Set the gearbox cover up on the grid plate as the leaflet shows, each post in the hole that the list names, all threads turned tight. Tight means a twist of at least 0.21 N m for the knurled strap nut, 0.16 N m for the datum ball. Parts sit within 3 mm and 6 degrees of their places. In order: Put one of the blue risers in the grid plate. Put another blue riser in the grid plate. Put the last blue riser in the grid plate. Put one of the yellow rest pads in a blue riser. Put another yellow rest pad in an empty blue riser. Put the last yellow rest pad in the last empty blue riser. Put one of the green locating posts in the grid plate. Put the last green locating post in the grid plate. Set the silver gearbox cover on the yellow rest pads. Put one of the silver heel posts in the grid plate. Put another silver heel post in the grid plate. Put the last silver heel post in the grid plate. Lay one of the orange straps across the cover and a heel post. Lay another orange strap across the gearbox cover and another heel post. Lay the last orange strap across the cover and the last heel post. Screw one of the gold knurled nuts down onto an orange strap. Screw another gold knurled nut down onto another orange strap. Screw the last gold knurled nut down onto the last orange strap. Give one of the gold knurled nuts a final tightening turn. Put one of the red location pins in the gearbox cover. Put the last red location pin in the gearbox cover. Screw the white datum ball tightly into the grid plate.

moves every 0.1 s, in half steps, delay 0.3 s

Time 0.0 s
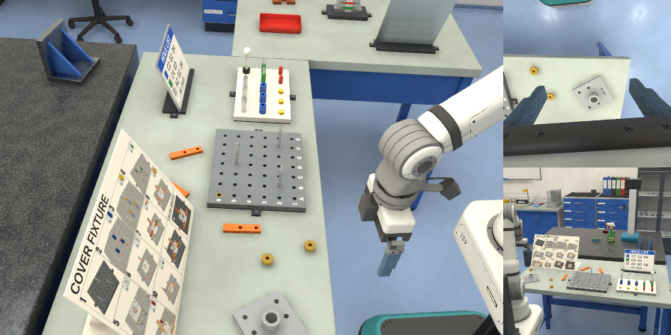C544 R562673380500600500509500400110e642578410

hold
B501500498
B503500492
B506500482
B510500469
R499500501 B513499457
R497500503 B516499447
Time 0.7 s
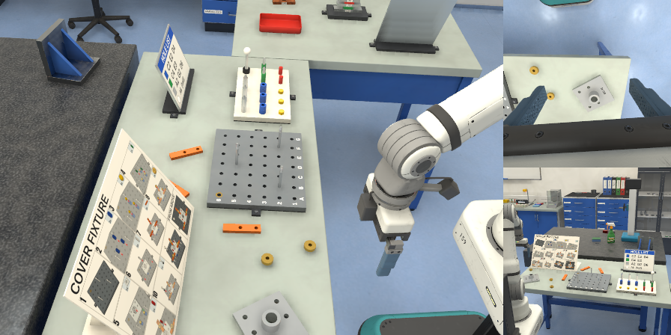C544 R561673381500600500508500400110e641578410

B519498436
B522498426
B524497417
R501500501 B526496409
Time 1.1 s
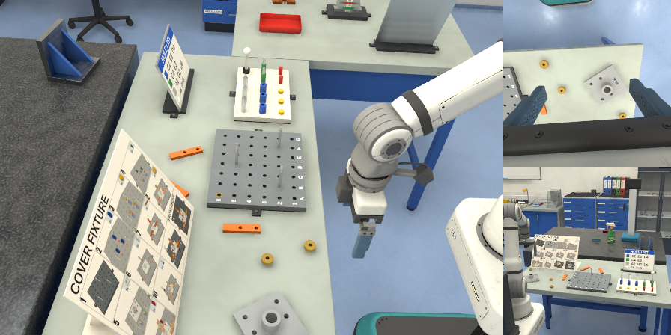C544 R550673393500600500498500400110e633578414

B528494404
R497502506 B529494401
B530493399
B533490401
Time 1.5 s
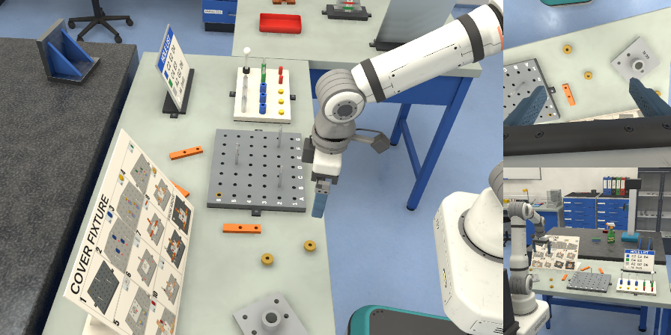C544 R536673420500600500478500402110e621578424

B533489403
B529492406
B532486415
B534482427
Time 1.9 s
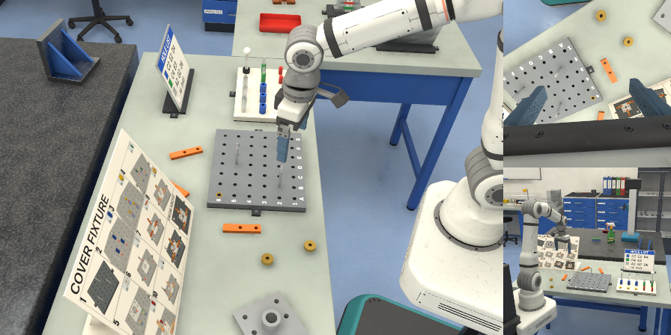C544 R527674453500600500456500410110e612578435

B531484422
B529483421
B531478435
B528479434
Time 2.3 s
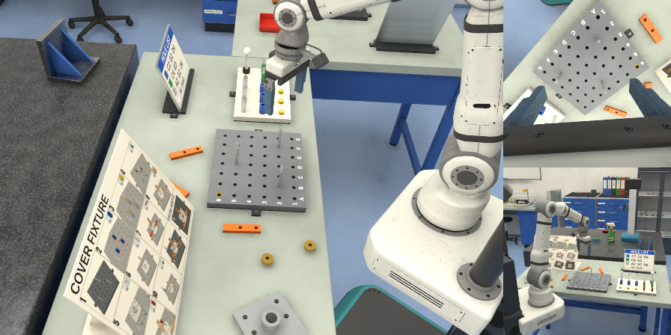C544 R527674494500600500431500428110e602578453

B524479436
R498496489 B523475449
B519473456
B515474458
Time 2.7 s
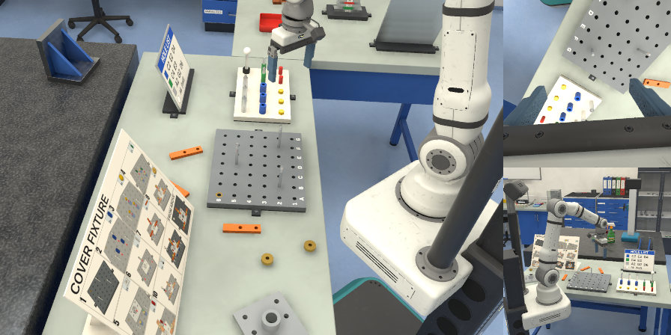C544 R531674519500600500419500441110e598578464

B512472470
B509470482
B505470490
hold
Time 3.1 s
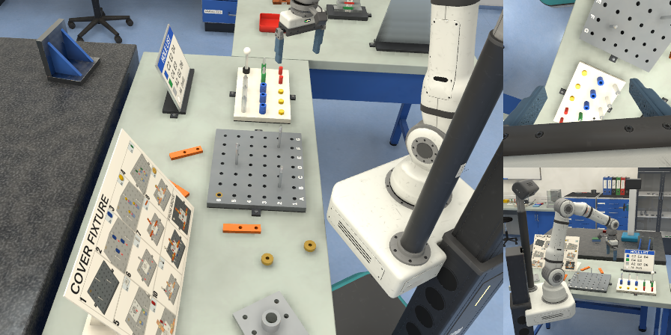C544 R537673540500600500411500454110e596578478

R499500496
hold
hold
hold
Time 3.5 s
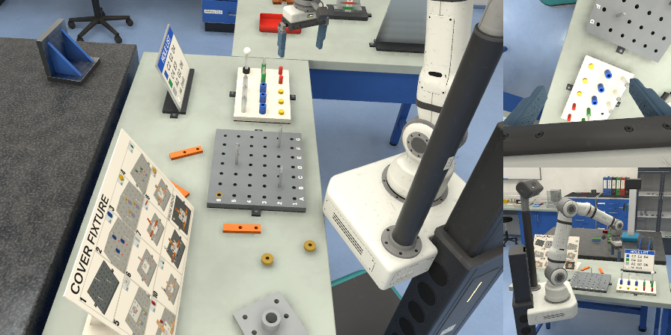C544 R539674544500600500410500456110e595578480

hold
R501498499
hold
hold
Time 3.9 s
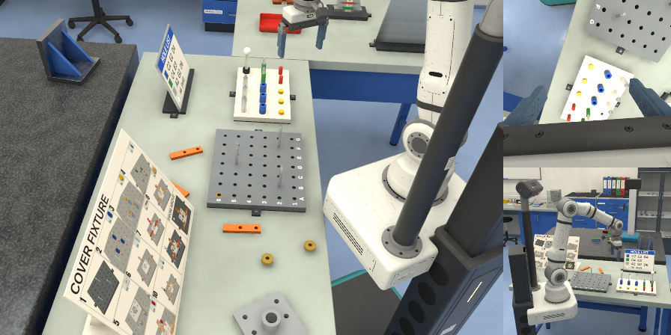C544 R539674544500600500410500456110e595578480

hold
R494512511500490500460 B500500500
R486526526500478500460
R471548551500462500460
R465564565500450500460
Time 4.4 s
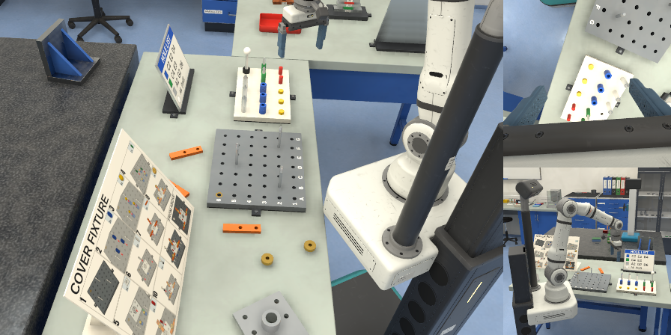C544 R539673544500600500410500456110e595578480

R460576575500442500460
R457586580500436500460
R456588579501436501460
R457588578501436501466
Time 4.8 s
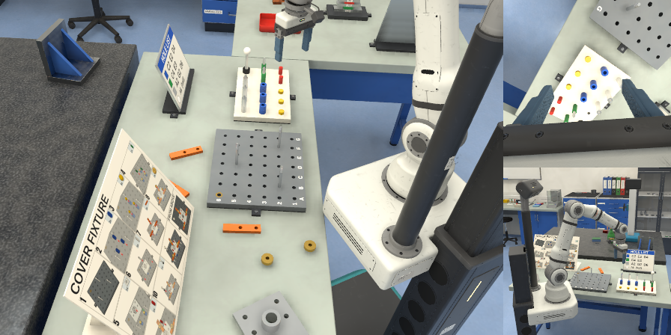C544 R532685555500600500428500430082e584585495

R458590575501438501500
R459594571501444501500
R470590555501456501500
R480582537503470500500
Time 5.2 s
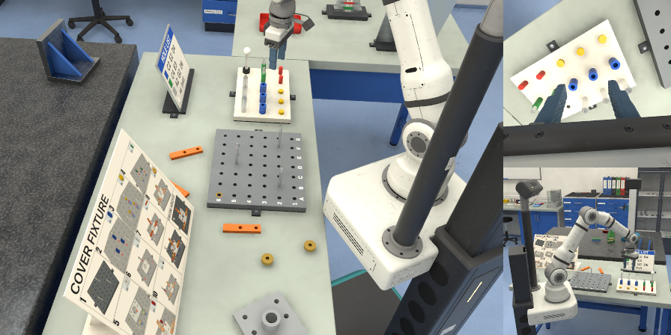C544 R524701569500600499463499407050e574594508

R489562518503484500500
R496544504
R500526500
R501514499
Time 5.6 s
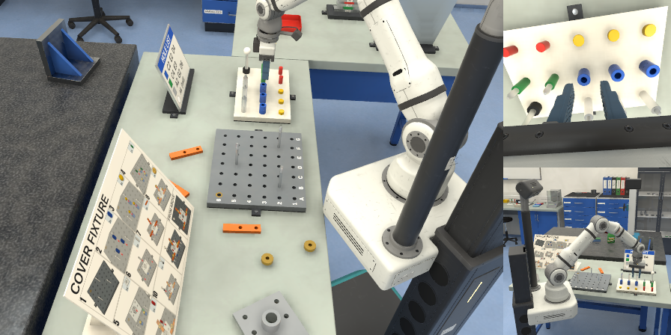C544 R517722582500600500497500400034e564611523

R500506500
hold
hold
hold
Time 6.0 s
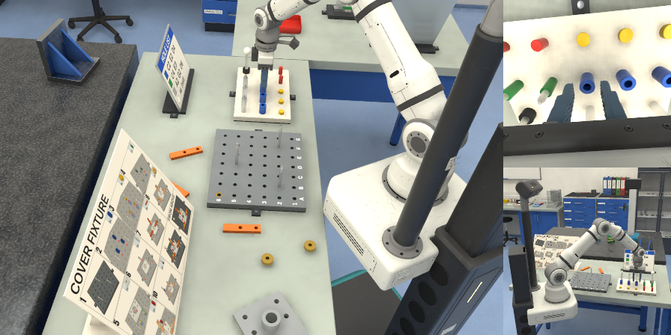C544 R517727582500600500498500400034e563613524

R501512499
R501524499
R500530500
R500526500
R500518500
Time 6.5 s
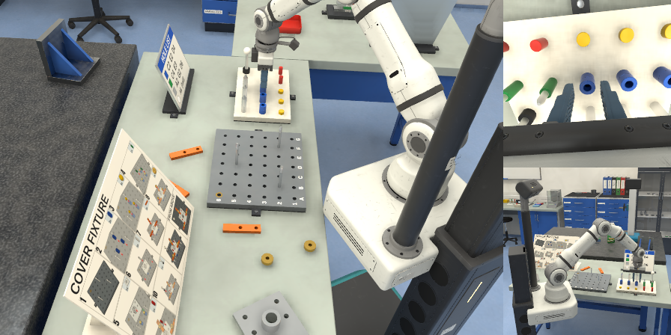C544 R517728582500600500498500400034e563613524

R500510500
R500504500
hold
R501500499500500500477
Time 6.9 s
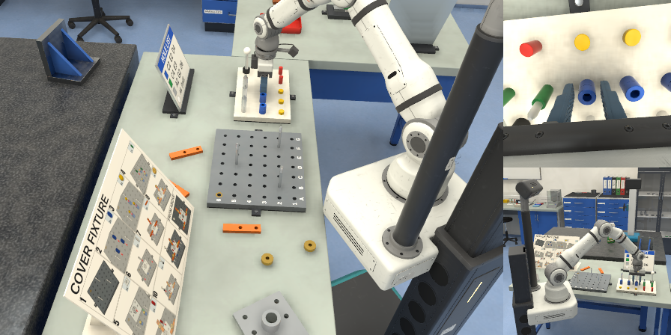C544 R517734582500600500498500400034e561617526

hold
hold
hold
hold
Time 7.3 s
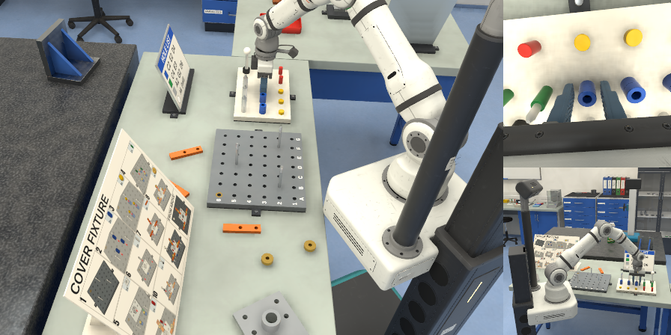C544 R517735582500600500498500400033e561617526

hold
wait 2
R500484500
R500468500
R500458500
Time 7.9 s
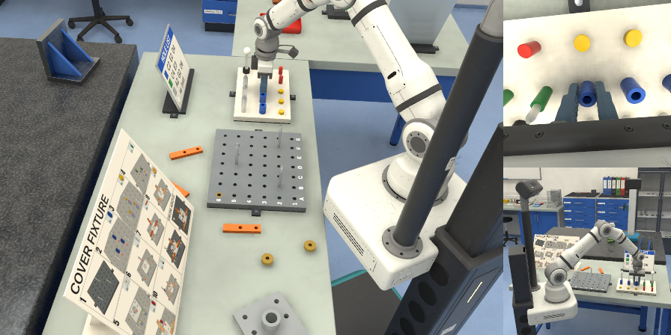C544 R517735582500600500498500400021e561617526

R500456494
R504450477499504499500
R506442454499508499500
R510438423500514500500
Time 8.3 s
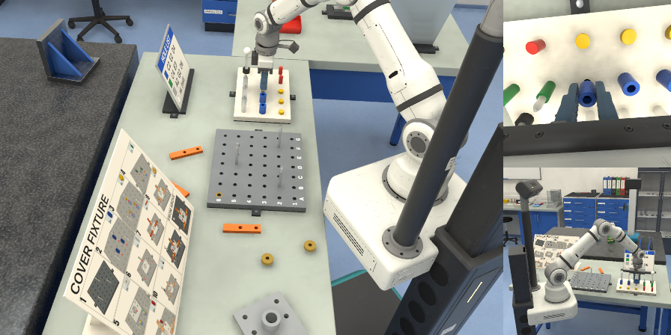C544 R517729582500600500498500400021e563614524

R512440399500518500500
R517448386500522500500
R517456383499522501500
R517462380497522500500
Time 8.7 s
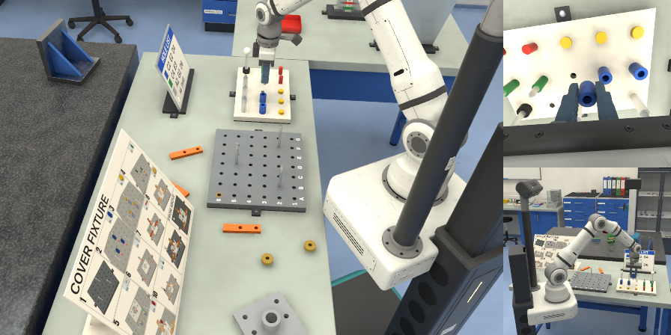C544 R519716570500600500490500401021e568600511

R517468378499524499500
R517476375499524499500
R517486375499524501500
R519500376499524501500
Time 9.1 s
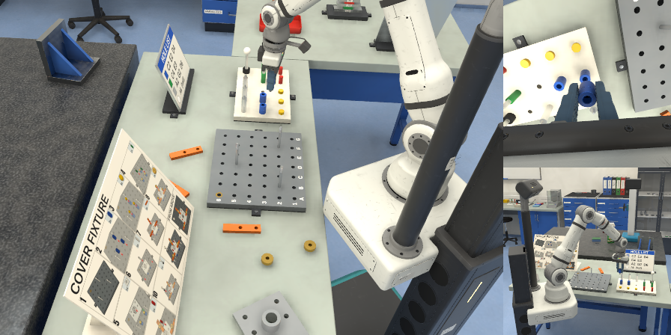C544 R522707545500600500474500404021e575587494

R517518380499524499500
R514544394499520499500
R510566417497516500500
R506582451
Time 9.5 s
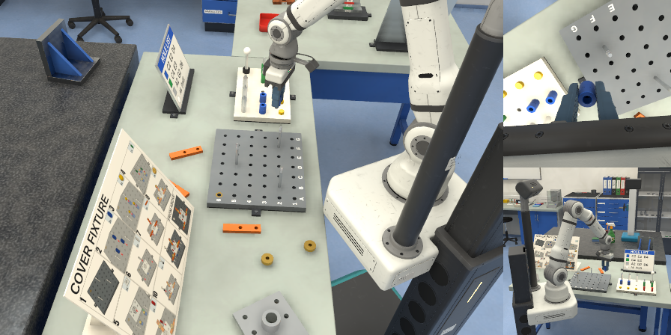C544 R525705522500600501459500409021e581582483

R504586477500504500500
R502570493500502500500
R500546497
R500526500
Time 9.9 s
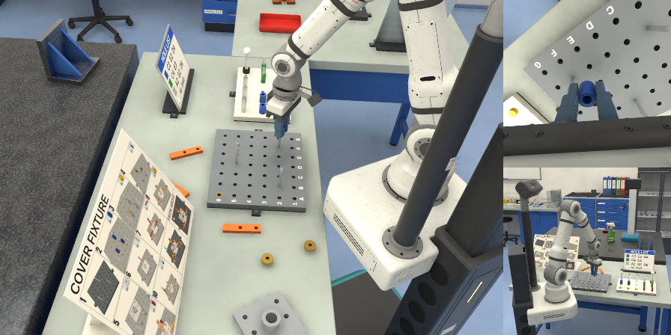C544 R528720504500600500448500414021e572585481

R500514500
R500506500
hold
hold
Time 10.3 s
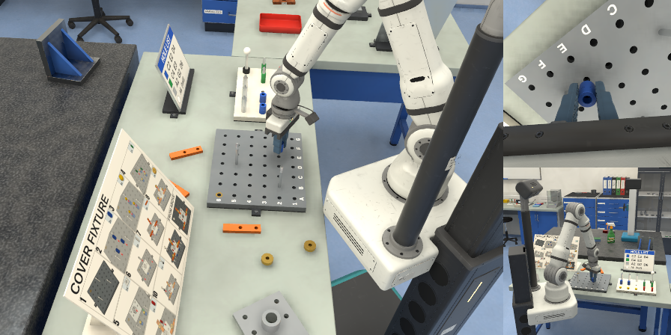C544 R528729503500600500448500415021e567588484

hold
R500502500
R501506501
R503508500
R503506500
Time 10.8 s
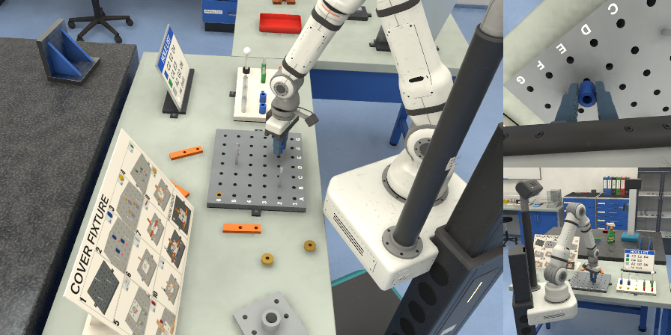C544 R528730503500600500448500415021e566589484

R500504500
R500504500
R500506500
R500508500
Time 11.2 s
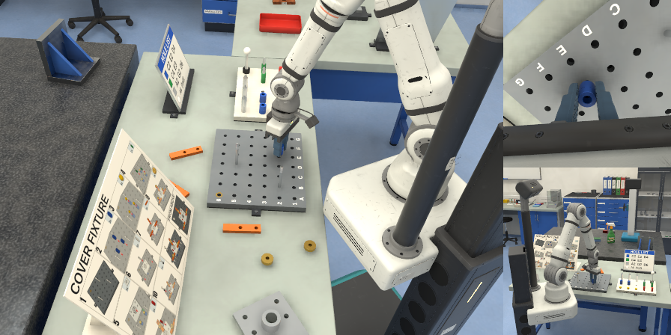C544 R528731503500600500448500415021e565589485

R500508500
R500508500
R500510500
R500510500
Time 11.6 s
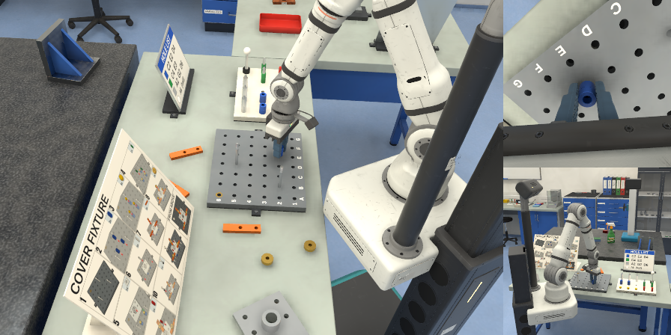C544 R528733503500600500448500415021e564590486

R500508500
hold
R500500500 B500500500
hold
